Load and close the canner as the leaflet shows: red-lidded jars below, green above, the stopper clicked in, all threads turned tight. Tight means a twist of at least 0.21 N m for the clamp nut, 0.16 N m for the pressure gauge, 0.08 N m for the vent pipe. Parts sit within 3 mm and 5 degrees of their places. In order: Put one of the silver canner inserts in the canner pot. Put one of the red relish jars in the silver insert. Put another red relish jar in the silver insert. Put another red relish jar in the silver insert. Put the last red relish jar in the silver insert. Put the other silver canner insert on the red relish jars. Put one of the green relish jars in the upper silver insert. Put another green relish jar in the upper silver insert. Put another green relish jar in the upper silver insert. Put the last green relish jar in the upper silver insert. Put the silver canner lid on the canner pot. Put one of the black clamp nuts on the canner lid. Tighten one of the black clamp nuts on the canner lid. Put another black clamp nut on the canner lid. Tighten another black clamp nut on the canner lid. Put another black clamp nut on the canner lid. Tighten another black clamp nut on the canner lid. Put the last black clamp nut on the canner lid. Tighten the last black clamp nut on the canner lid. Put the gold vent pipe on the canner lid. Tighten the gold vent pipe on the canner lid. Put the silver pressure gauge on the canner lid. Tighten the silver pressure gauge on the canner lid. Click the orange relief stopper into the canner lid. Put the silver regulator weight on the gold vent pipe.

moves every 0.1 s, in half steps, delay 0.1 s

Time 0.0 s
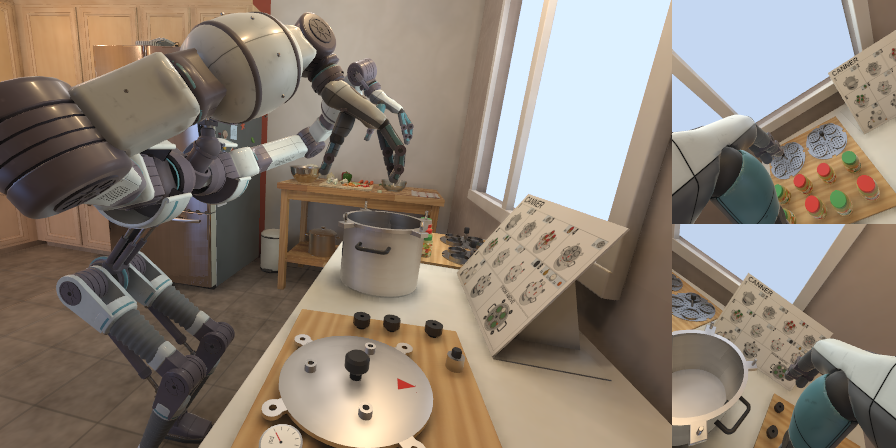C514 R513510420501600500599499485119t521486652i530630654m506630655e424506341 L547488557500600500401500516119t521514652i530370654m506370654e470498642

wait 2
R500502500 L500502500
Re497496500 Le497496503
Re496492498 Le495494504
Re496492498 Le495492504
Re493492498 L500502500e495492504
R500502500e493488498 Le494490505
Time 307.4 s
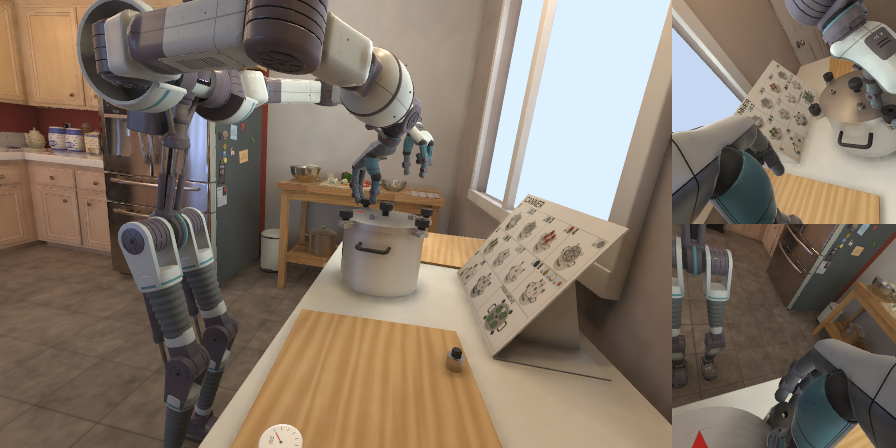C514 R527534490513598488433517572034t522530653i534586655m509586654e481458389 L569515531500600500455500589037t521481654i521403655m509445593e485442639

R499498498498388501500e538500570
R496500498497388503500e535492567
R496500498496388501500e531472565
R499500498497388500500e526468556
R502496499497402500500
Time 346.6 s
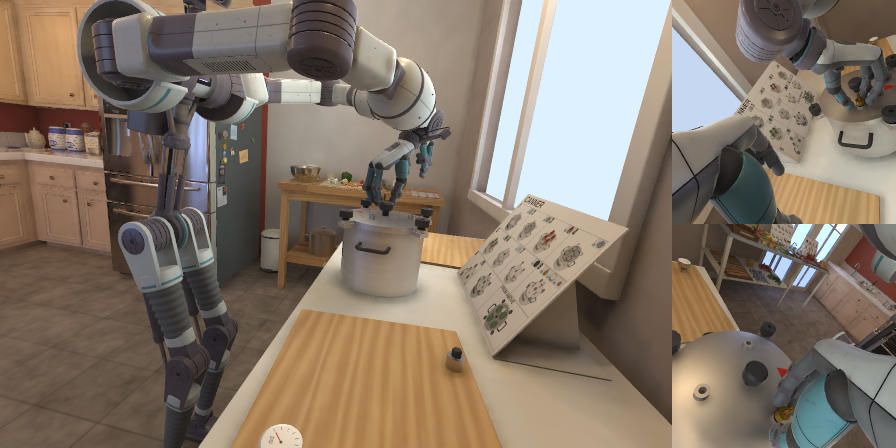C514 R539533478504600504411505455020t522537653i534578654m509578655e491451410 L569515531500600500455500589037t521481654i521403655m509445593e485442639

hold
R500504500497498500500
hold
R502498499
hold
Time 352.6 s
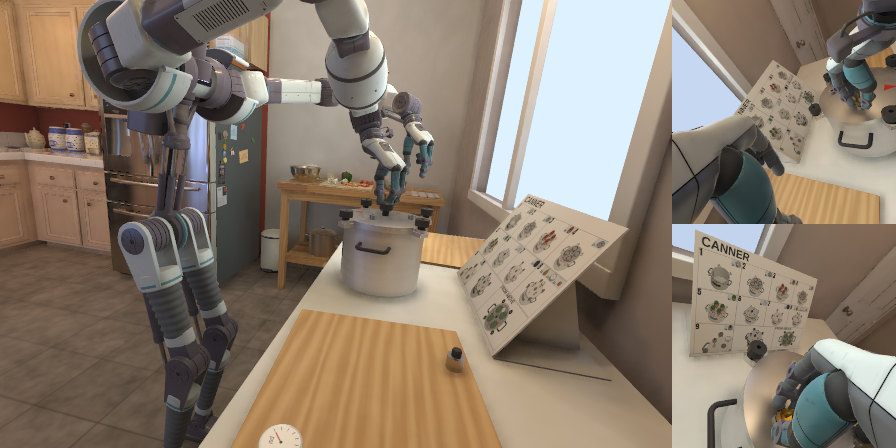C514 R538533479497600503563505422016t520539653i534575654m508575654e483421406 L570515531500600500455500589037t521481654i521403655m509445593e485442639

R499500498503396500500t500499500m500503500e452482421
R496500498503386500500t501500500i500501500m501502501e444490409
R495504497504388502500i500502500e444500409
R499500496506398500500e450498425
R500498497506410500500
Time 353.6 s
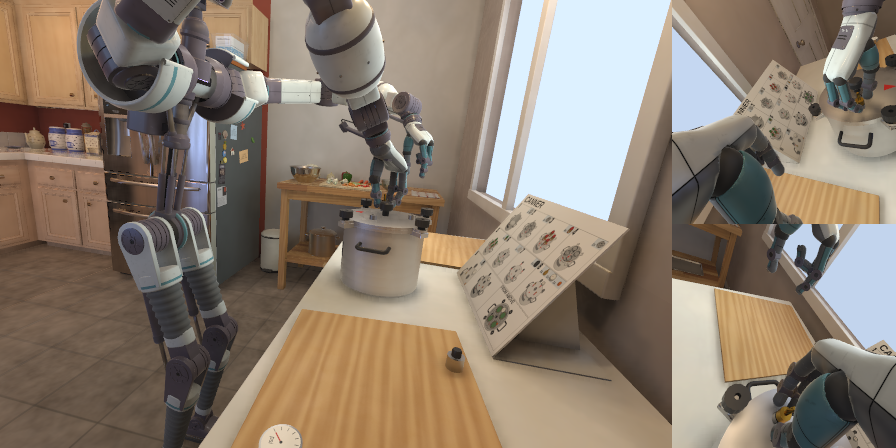C514 R538533477496600496580505560019t521538653i534578654m509578655e466410386 L569514531500600500455500589037t521481654i521403655m509445593e485442639

R502500499501466502500e501496504
R503500500501464502500e498546463
R501500502503460500500e493596430
R500502497503456500500e493626423
R499500496501454502500
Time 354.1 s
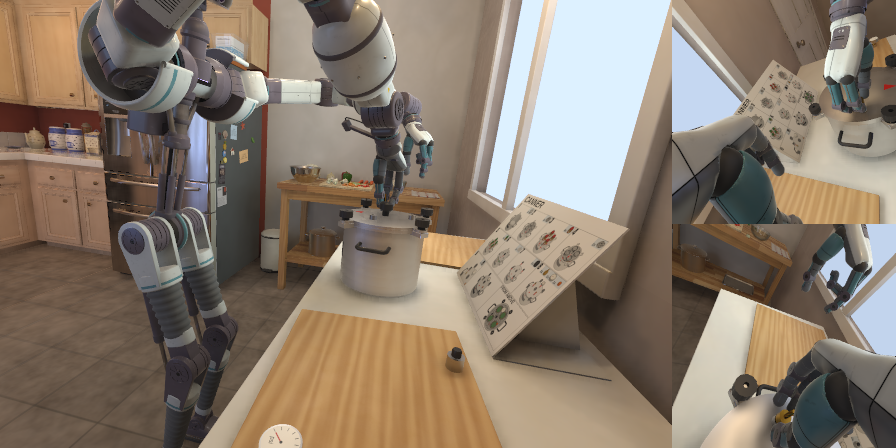C514 R538533478498600495553505584019t521538653i534578654m509578655e466426376 L569515531500600500455500589037t521481654i521403655m509445593e485442639

R500498497501454502500
R500498503500452500500
R500502503500442500500
R501502502501430502500e523570515
R502502499501422502500
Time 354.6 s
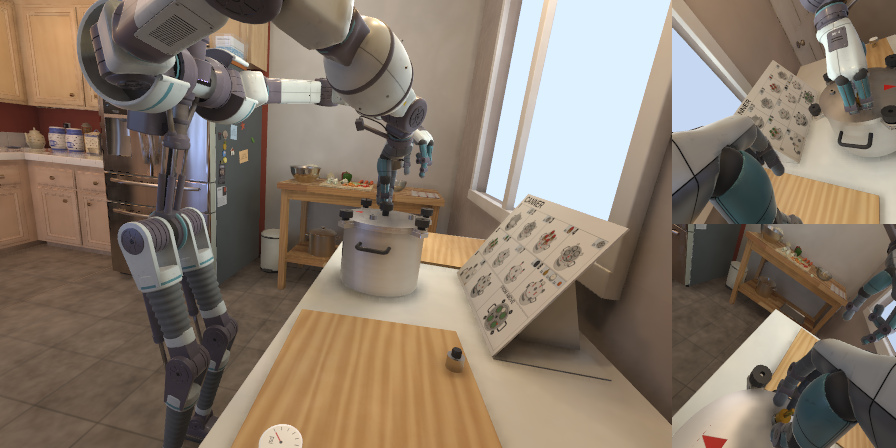C514 R538533477501600495504505600019t521538653i534578654m509578655e468447373 L569515531500600500455500589037t521481654i521403655m509445593e485442639

R503500500500410500500e547546552
R503504500498396501500e560536572
R504500505498388501500e566522588
R504500505497386503500
R504498505496388501500e557494599
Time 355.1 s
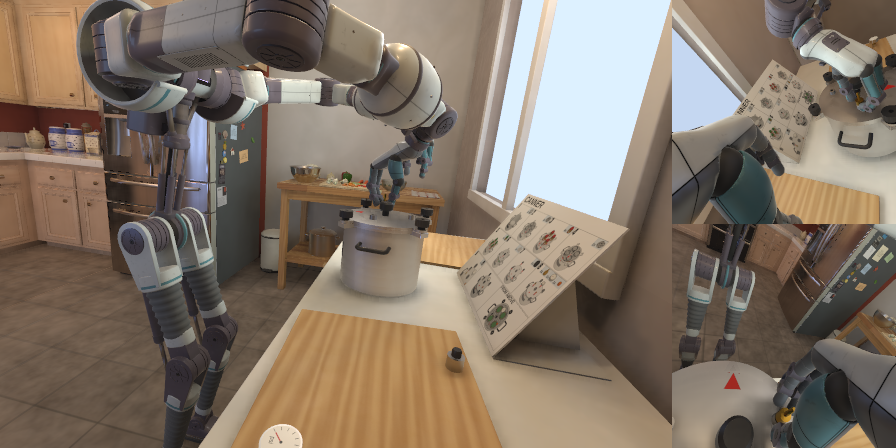C514 R539533477505600499420505560019t521538653i534578654m509578655e482457390 L570515531500600500455500589037t521481654i521403655m509445593e485442639

R501500504496390501500e550474597
R501498502494388500500e539470587
R501500502494388500500e530474574
R501500502494406500500
R501500502494434500500e511482532
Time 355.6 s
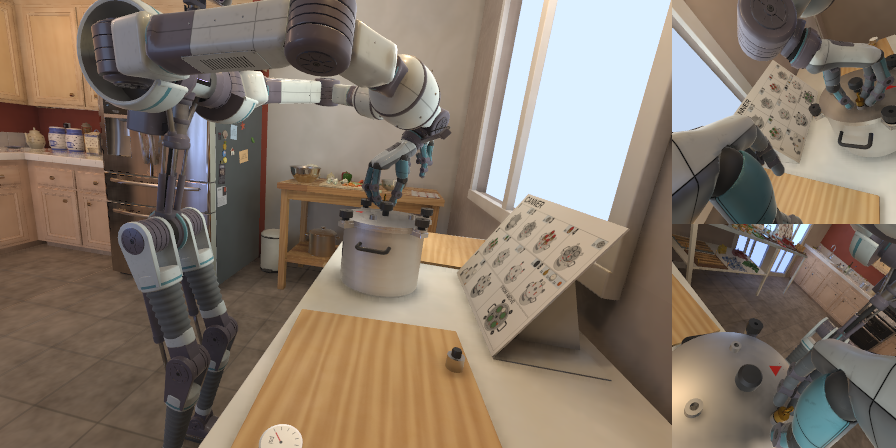C514 R539533478504600504406505465019t521538653i534578654m509578655e491452409 L569515531500600500455500589037t521481654i521403655m509445593e485442639

R502500499496462498500
hold
hold
hold
R501498502499504498500m500499500
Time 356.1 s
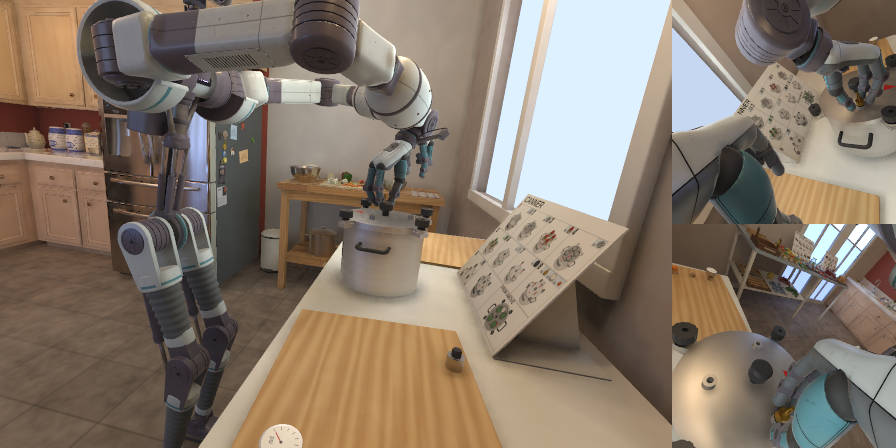C514 R539533478505600503413505450019t521538653i534578654m509578655e491450411 L569515531500600500455500589037t521481654i521403655m509445593e485442639

R501500502500508500500t500504500i500497500m500495500
R500500500500512500500t500505500i500496500m500495500
R499500498500514500500i500496500m500495500
R502500499500518500500t500504500i500501500m500494500
R502500499500528500500t500504500m500499499e496502493
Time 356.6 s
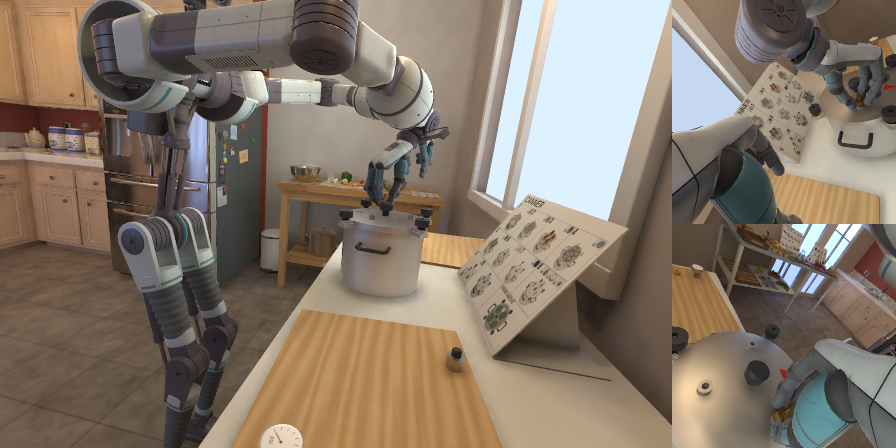C514 R539533478505600502408505461011t521543653i534575655m509573655e491451410 L569515531500600500455500589037t521481654i521403655m509445593e485442639

R500500500500544500500t500504500m500500499
R502500499500560500500t501504498i499497499m500496498
R499502496500584500500t501508497i499494499m500493498e481514453
R499502496500604500500t502512495i499492498m499492497e470506434
R498500494502614499500m499495498
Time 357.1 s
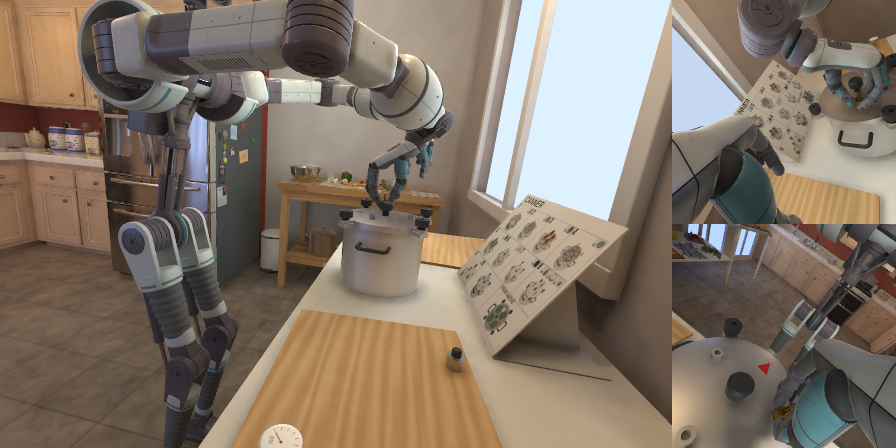C514 R539533478505600497404506526006t521545652i534575654m509569654e487453401 L570515531500600500455500589037t521481654i521403655m509445593e485442639

R496500495502616499500e450502406
R496500495502616499500e442490405
R495500497502614499500t504512497e437480409
R494500500504606499500e440470420
R494502500504598499500
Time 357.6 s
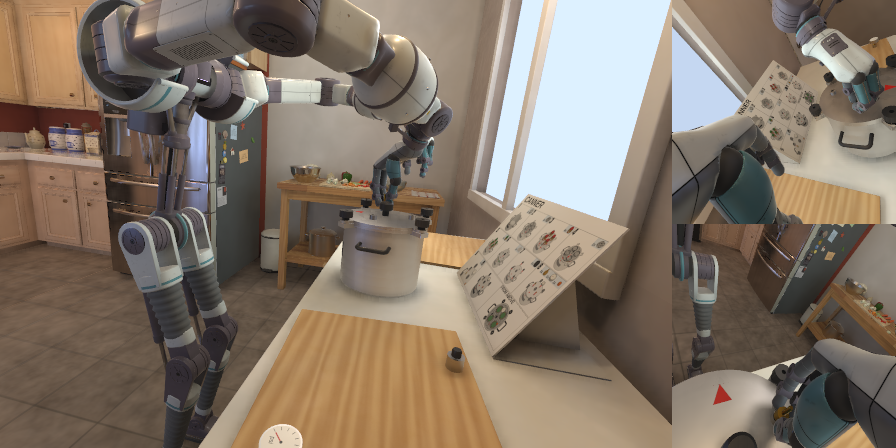C514 R539533477501600493475507597005t519545652i534574654m508568653e473449379 L570515531500600500455500589037t521481654i521403655m509445593e485442639

R494502500503586497500e456448456
R494500500502572499500
R494502502502562499500e478430492
R494502502502560499500
R495502504500554497500e493404529
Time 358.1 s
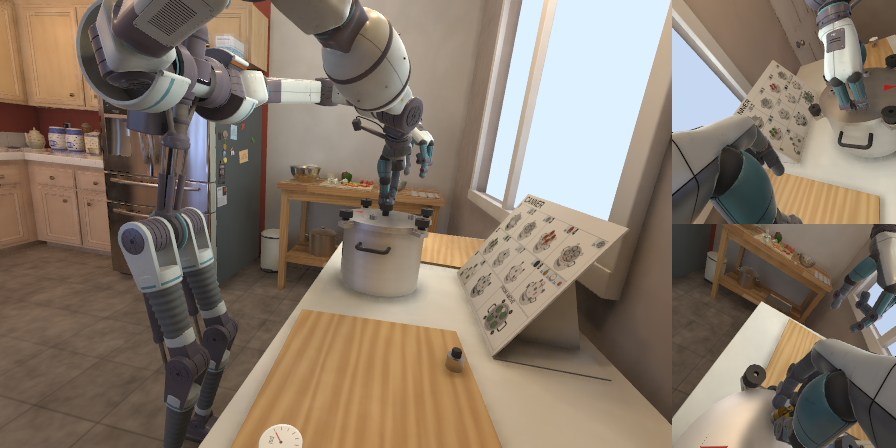C514 R539533477497600495542506590005t519545652i534574654m508568653e466431374 L569515531499600500455500589037t521481654i521403655m509445593e486442639

R497502503499544498500
R497502503499538498500
R497502503499536498500e504426549
R497502503500536500500e502460527
R497502503500536500500e500504497
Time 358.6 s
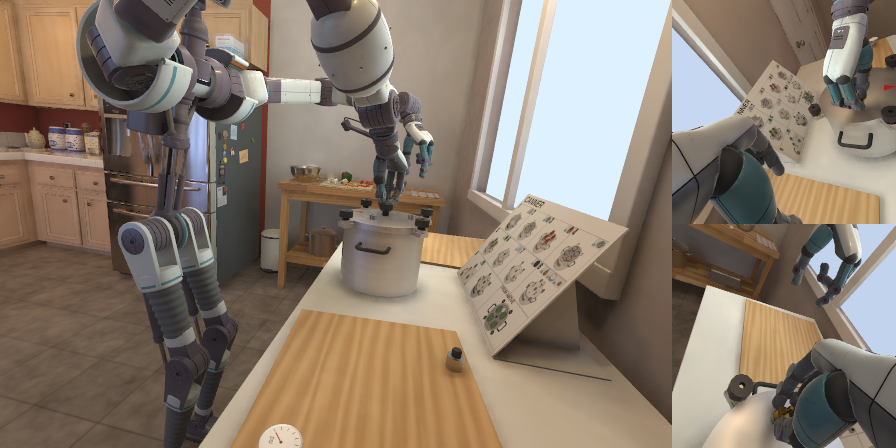C514 R538533477496600497572505569005t519545652i534574654m508568653e466412384 L569515531500600500455500589037t521481654i521403655m509445593e485442639

R498502504499544498500e500550469
R497504505499558498500t505512496i499494498m501498499e503592453
R500502506499568498500e510588468
R500502506499574498500
R501502507496586498500
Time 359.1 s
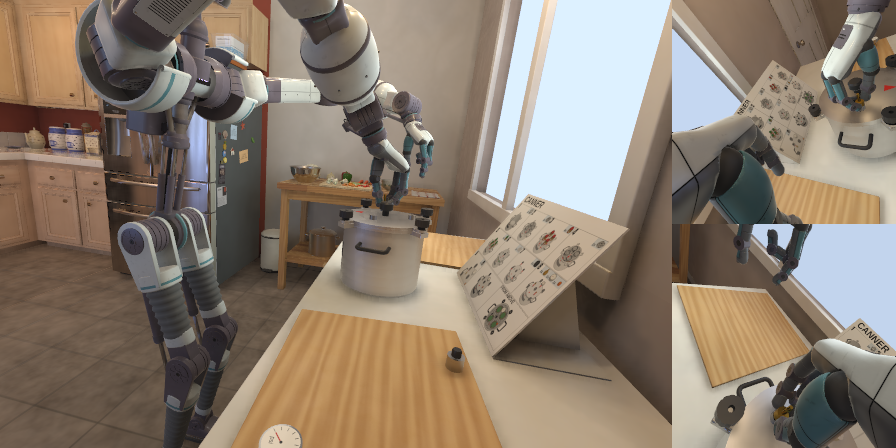C514 R538533477494600500598506520005t520545652i534574654m509568653e468428378 L569515531500600500455500589037t521481654i521403655m509445593e485442639

R502502509496596498500e550508563
R502502509496604498500e558502582
R504502507496612498500e563508594
R505502506496616498500e561516595
R506500508494612500500e555520590
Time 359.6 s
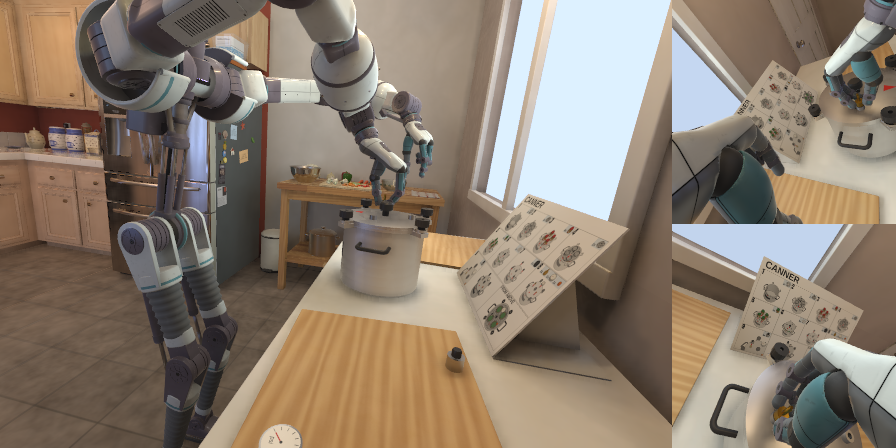C514 R537533478497600505569506428005t520545652i534573654m509568653e481431396 L569515531500600500455500589037t521481654i521403655m509445593e485442639

R507500505496588501500e539504577
R507500505496560501500t506513496e525498555
R507500502497532500500e513500531
hold
hold
